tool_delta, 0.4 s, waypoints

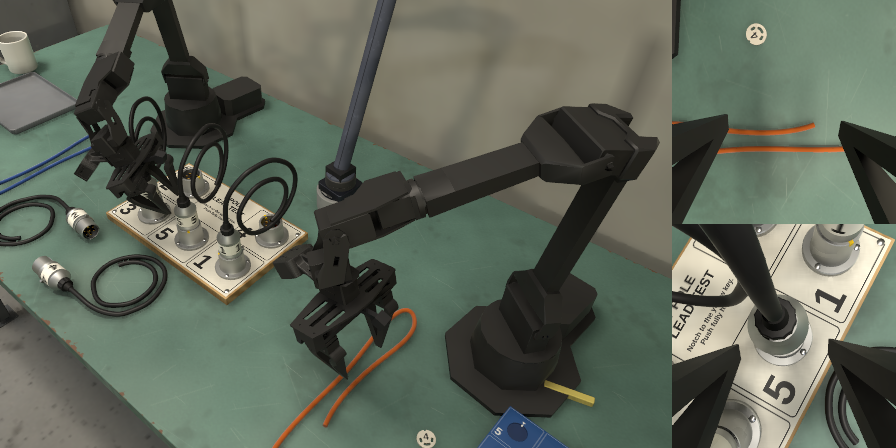R -302 676 790, 44 89 -5, -13 0 -99, 52. L 34 636 431, 18 97 -16, -69 0 -72, 66. Camera 794, 0 68 73, 100 -1 0

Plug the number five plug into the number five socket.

R485519483513484470514 L500500500500500500499
